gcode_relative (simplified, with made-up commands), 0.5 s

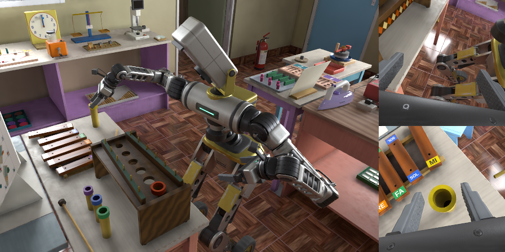R 291 -570 895, 56 -37 -74, -56 -83 0, 56. L 245 239 948, -1 -85 -52, -100 -1 3, 110. Base. Camera 921 652 1599, -62 -57 -53, -69 72 4

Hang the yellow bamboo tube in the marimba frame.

T1 G91 G1 X0.0 Y0.0 Z-5.7 A0.3 B0.3 C0.0 S16.3
